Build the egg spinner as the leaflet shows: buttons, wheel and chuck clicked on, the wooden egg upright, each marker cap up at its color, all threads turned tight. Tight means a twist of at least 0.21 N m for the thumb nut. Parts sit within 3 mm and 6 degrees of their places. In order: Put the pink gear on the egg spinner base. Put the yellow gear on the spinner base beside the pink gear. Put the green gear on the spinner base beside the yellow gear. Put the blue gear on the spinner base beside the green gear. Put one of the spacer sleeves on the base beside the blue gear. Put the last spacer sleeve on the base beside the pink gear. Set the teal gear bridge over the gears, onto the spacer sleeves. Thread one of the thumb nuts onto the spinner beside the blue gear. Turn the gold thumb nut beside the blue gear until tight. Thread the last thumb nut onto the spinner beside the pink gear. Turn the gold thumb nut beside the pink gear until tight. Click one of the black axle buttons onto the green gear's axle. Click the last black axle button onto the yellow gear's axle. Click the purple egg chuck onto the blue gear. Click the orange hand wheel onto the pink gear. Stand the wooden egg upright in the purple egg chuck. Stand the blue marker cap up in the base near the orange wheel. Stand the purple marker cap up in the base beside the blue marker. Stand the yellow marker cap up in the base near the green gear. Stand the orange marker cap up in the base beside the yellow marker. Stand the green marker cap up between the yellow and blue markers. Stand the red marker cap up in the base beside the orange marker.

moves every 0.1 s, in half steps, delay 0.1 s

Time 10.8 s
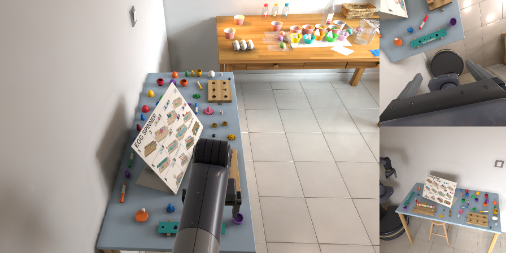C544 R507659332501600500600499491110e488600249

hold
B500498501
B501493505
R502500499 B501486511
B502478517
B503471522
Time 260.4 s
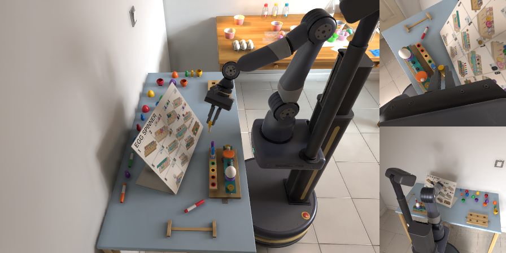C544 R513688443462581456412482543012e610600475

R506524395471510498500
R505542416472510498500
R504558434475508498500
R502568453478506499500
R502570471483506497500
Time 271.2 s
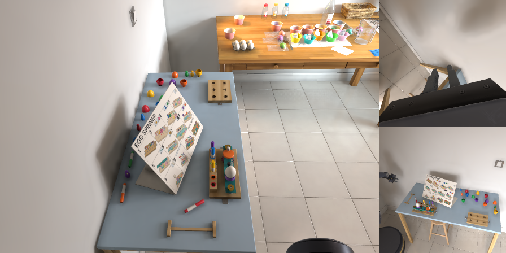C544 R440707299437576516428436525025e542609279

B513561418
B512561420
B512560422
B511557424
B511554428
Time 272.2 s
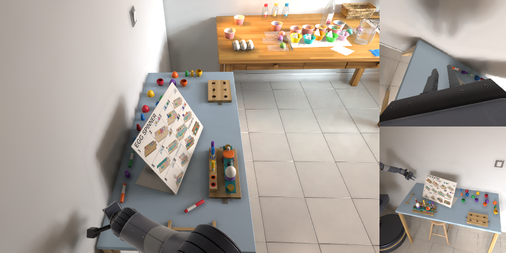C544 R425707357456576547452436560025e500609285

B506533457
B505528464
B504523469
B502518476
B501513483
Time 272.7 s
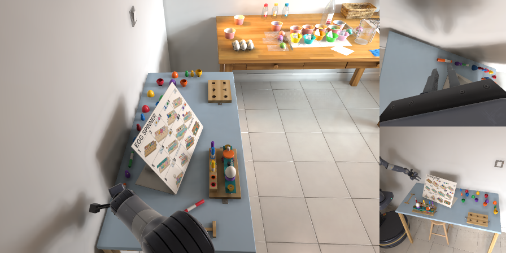C544 R426707374464576553462436567025e489609291

B501508490
hold
hold
hold
hold
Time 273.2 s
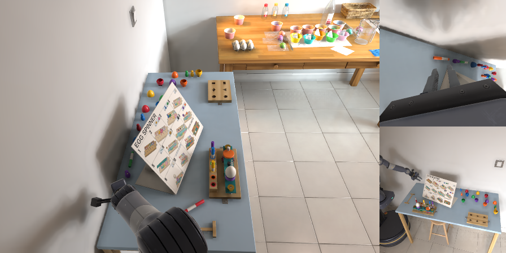C544 R427707377465576554465436568025e487609293

hold
R499498503502496495500
R497498508504490489500
R492500515507482481500
R487502519509476472500
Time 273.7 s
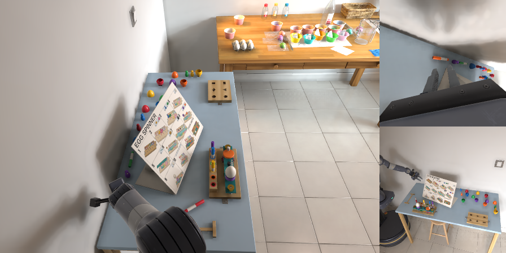C544 R426707378467577554458437565025e486609293

R481502526512470464500
R480502529514464458500
R482508528513462456500
R485514525515464456500
R490524522516464455500
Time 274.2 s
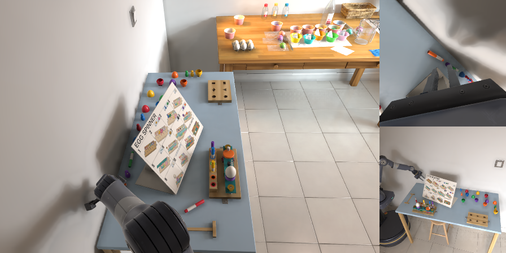C544 R421709386480581555420454539025e479614299

R492532517516464455500
R495538513515466456500
R497538512514470458500
R498536510511476466500
R499530507509482476500
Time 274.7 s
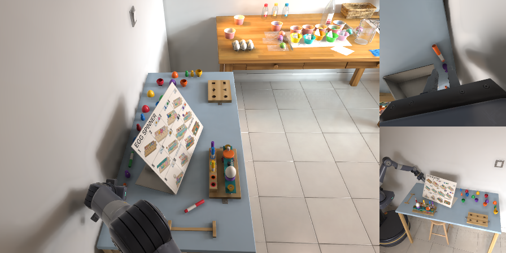C544 R419718391495579562401490506025e470622304

R500522504507488486500
R500514500504494494500
hold
R502500499
hold
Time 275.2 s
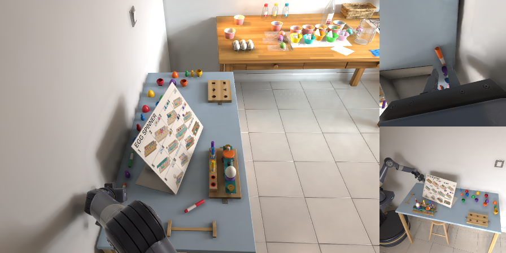C544 R418723392498577564400499498025e466626306

hold
R501516497500502500500
R501534497499504498500
R501550497
R502554499502504499500
R502544499
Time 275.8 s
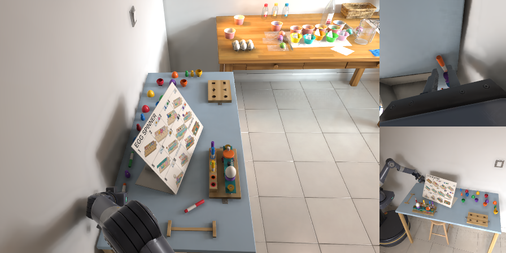C544 R418732391500577564400500500025e463629309

R500524500
R502508499
hold
hold
R501498497500500500475
hold
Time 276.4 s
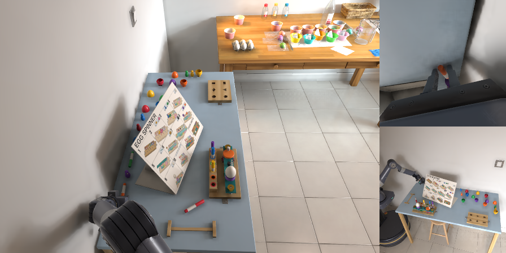C544 R418737391501576565400500501025e461633311

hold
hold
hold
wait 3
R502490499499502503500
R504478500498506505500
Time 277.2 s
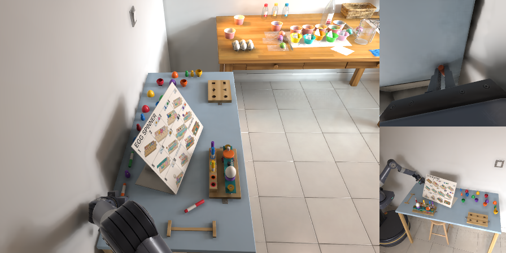C544 R418737391501576564400500501012e461633310

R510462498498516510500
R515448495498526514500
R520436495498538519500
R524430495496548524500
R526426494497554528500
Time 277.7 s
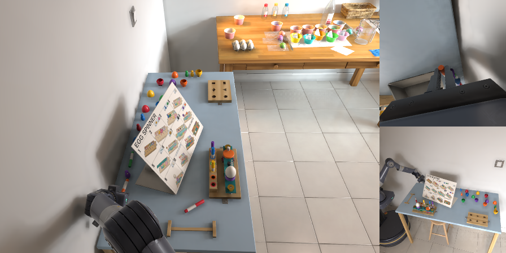C544 R421726391505578562403489521013e465627307

R528424494499556527500
R530428493500556524500
R530432493501556526500
R539442493503558525500
R550454490504558522500
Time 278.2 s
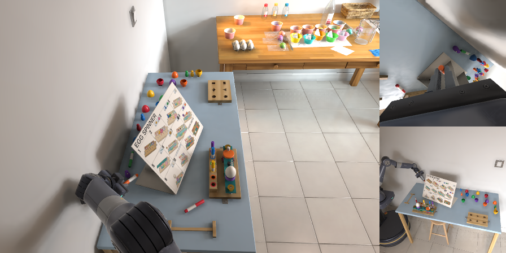C544 R428706389515581557432467565012e472620302

R563472488506558522500
R571486487508558523500
R576494484510558522500
R580496482511558519500
R581498484511558519500
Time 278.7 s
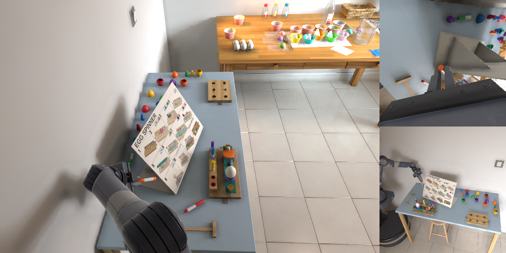C544 R445699386527582550484452587012e479614299

R581500484513558518500
R581498484515556517500
R581498484517556517500
R581498484518558516500
R578498483518558514500
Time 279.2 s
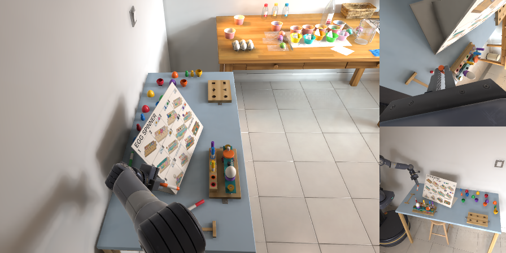C544 R467699382538582543539444573012e487610296

R580498482519558513500
R583498483522556514500
R581498484524556513500
R581498484525556510500
R578498483527556510500
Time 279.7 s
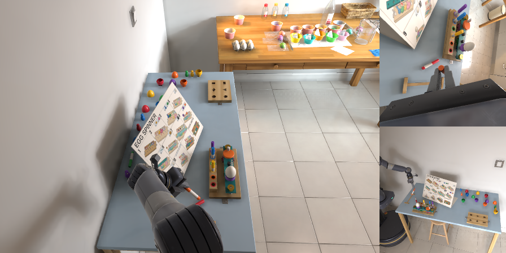C544 R489699378548580536576441529012e494607293

R577498486528556509500
R571498496528554509500
R560498510529552506500
R544498528531554505500
R528498546534554506500
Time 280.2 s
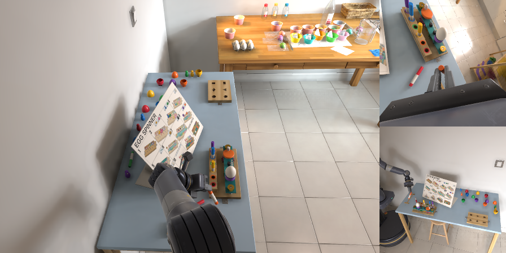C544 R509699376558576529581448472012e499607294

R518498562536552505500
R511498570535550504500
R507500572536548501500
R506504570538548502500
R506514564538546502500
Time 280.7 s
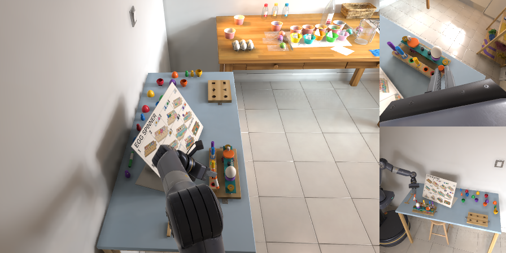C544 R513699393568570521556469423012e496616310

R505524553538542500500
R504534538532534498500
R505536524524526500500
R503528512515516499500
R502518504
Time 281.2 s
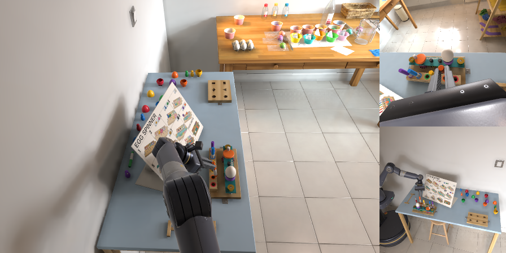C544 R514706406575565516523497403012e492629325

hold
R501500497501500502500
hold
hold
hold
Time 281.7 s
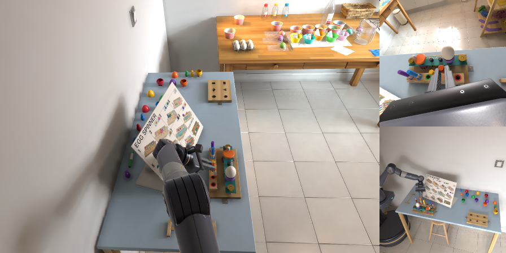C544 R514709407575564516521500402012e492630326

R504500498499500503500
R504502498498500505500
R502504499
R502506499499500503500
R502510499
R501514497
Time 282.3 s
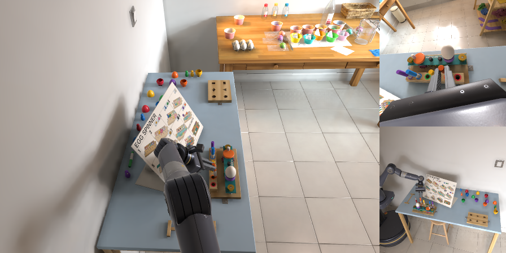C544 R515709407573566515520499402012e492630327

R502500499500500500500
hold
hold
hold
hold
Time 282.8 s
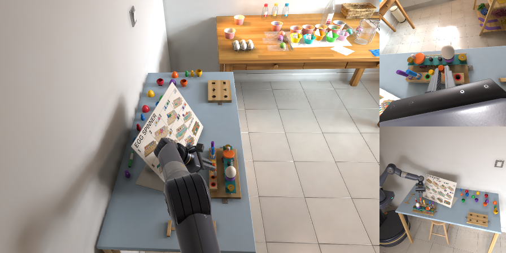C544 R515709407573566515520499402012e492631327

hold
R501498497
R501496497
R501494497
R502492499
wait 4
R503498496
R502498495
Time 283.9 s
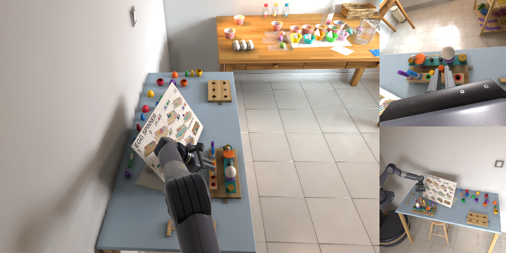C544 R515709407573566515520499402012e492630326

hold
hold
hold
R502498499499500507500
R502500499500500518500
R502502499499500522500
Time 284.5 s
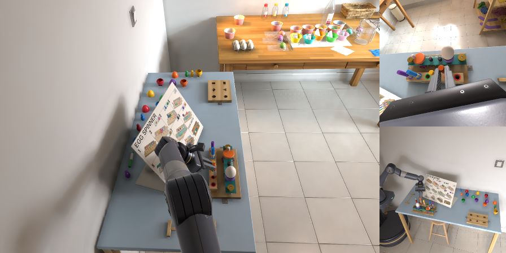C544 R515709407571569514520500402012e493630326

R504504498500500518500
R504506498501500511500
R501508497500500504500
R499512498
R499518498
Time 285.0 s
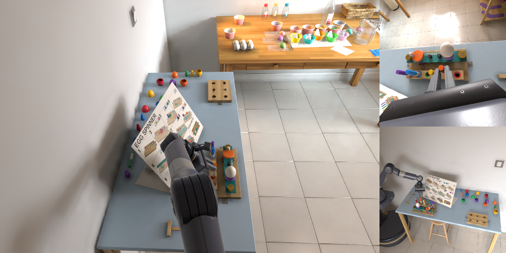C544 R515709407563576515520502402012e496627325

R502500499
R504488500
hold
R501498497
hold
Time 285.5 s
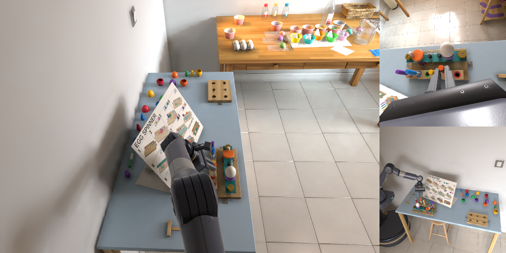C544 R515710407563577514520501402012e496627325

hold
R501496497
R501494497
R501492497
hold
R501496497
hold
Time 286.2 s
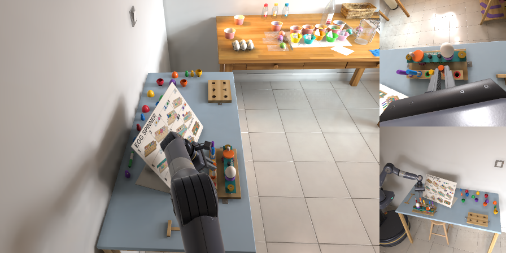C544 R515709407563577514520502402012e496627324

hold
R502498499
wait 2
R499502498499500498500
hold
R501502497501500497500
hold
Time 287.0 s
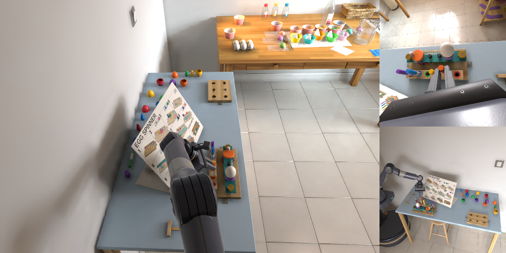C544 R515709407564576514520501402012e496628325

R502500499
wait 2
R501498497
R501500497
R501504497
R501506497
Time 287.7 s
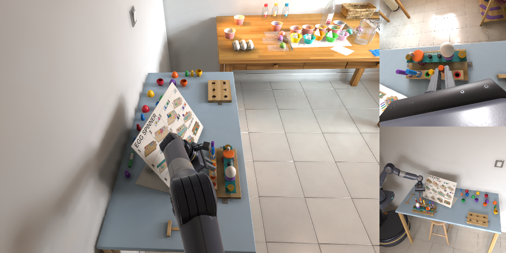C544 R515709407564575514520501402012e495628325

R501506497
R502504499
R502502499
R502504499
R504506498
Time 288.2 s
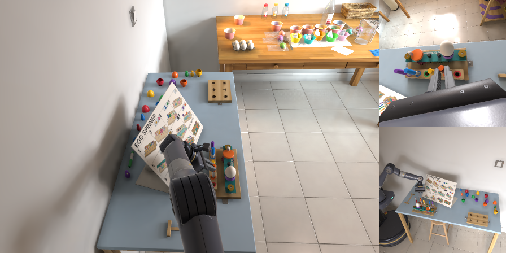C544 R515711407564576514520501402012e495628325

R504506498
R503504496
R501504497
R502504499
R502506499
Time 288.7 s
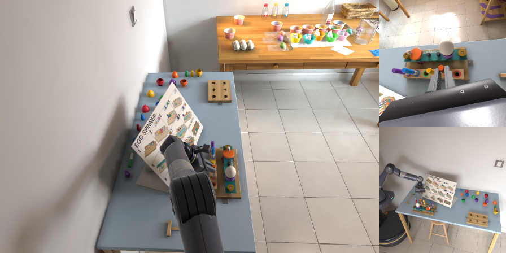C544 R515713407564576514520501402012e495629326

R504504498
R504504498
R503506496
R503506496
R504504498
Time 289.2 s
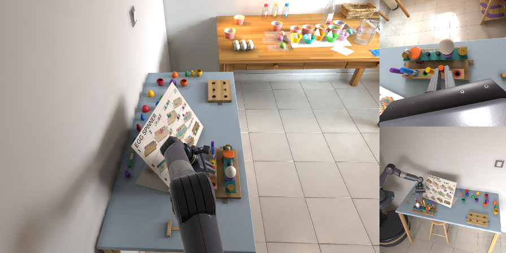C544 R515714407564576514520501402012e495629326

R502504499
R504504498
R504504498
R504506498
R504506498
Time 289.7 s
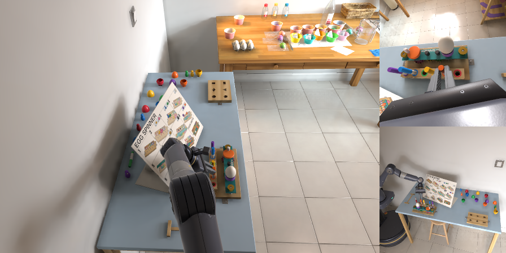C544 R515716407564576514520501402012e495630327

R504504498
R504506498
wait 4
R502506499
R504506500
R506506499
hold
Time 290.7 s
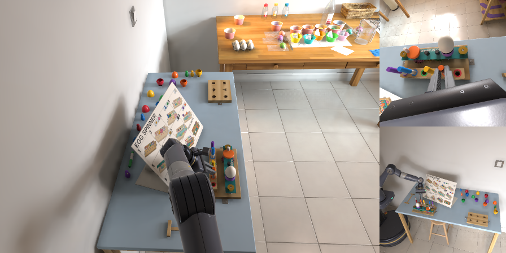C544 R515716407564575514520501402012e495631327

R507506497
R505506496
hold
hold
R503506496
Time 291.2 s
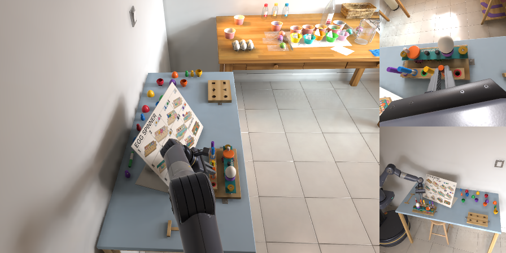C544 R515716407564575515521502402012e495630327

R501506497
hold
R502506499
R501506502498500501500
R503506501
R504506503
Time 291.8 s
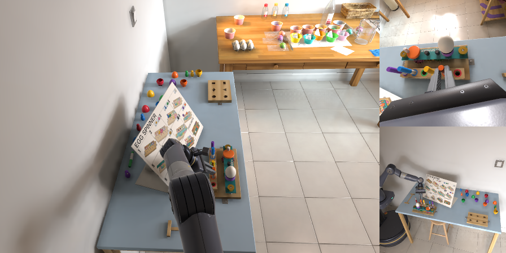C544 R515716407565575514520501402012e494631328

R505506502
hold
R507504501
R508504503
R509506500
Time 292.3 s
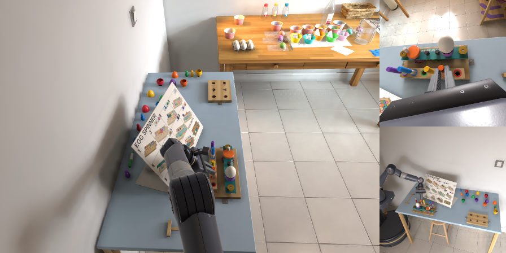C544 R515716407564575514520500402012e495631328

R511506499
R510504498
hold
R509506496
R510506493
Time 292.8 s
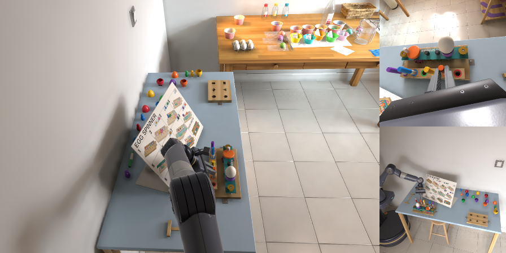C544 R515716407564576514521501402012e495630327

R507506492
R506506493
R505506491
R503506492
R501506493
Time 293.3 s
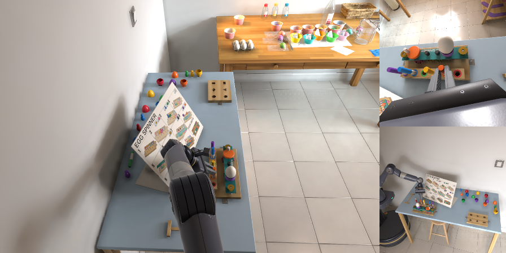C544 R515716407564575516521503402012e495630327

R499506494
R498506496
R497506499
R495506498
R496506500
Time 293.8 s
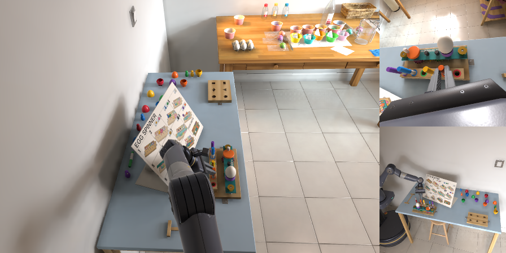C544 R515716407565574515520501402012e494630327

R496506502
R500506500
hold
R501506497
hold
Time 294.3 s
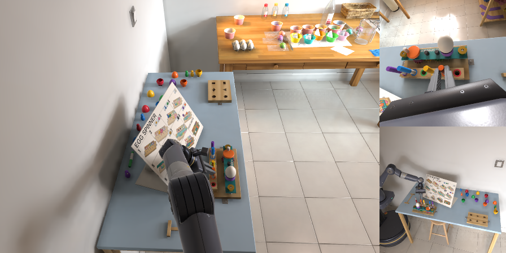C544 R514716407565574514520501402012e494631328

R499506498499502503500
hold
R499506503
R500506504500500504500
R503506505
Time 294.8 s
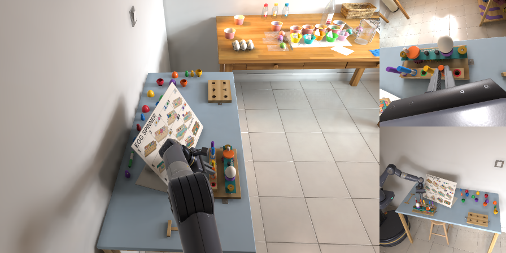C544 R514716407566574513519500402012e494631328

hold
R502504504
R503504505
R504506505
R506506504
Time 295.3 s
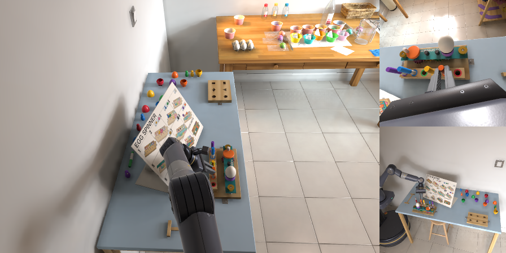C544 R515716407565575512519499402012e494632328

R507504506
R509504505
R511506504
R510504502
R509504500
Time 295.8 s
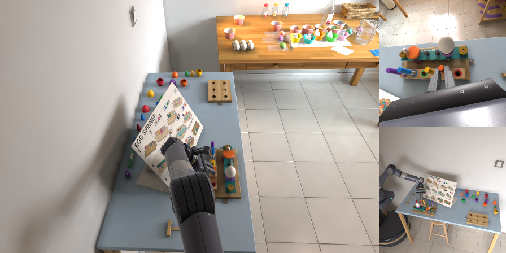C544 R515716408564576512519500402012e495631328

R508504498
R508506498
R509506496
R508504494
R509506491
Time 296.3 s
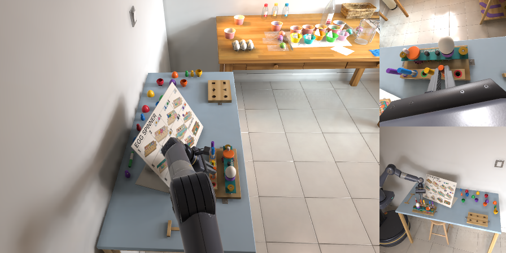C544 R515716407564576514520501402012e495631328

R507506492
R507506490
R506506489
R504506489
R503506488
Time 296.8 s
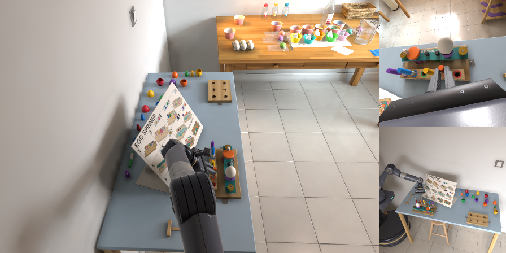C544 R515716407564575515520503402012e495630327

R501506488
R499506489
R498506490
R495508489
R493506490
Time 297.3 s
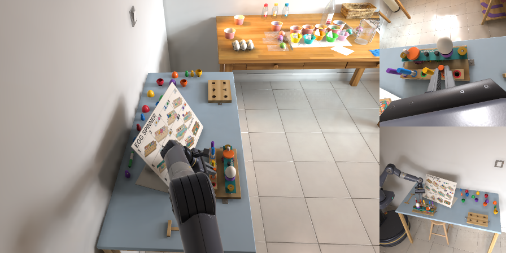C544 R515716406565575516520503402012e495630327

R496506491
R499508494495500504500
R502508495495498504500
hold
R501506497497498504500
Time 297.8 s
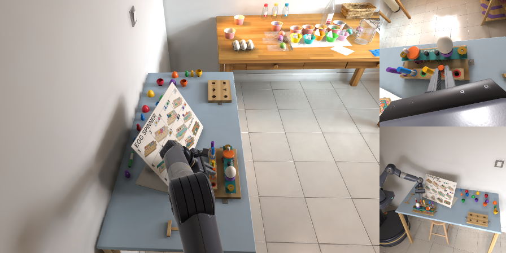C544 R515716406565574515521502402012e494630327

R500506496496498502500
R498506496
R494506496
R492506497
hold
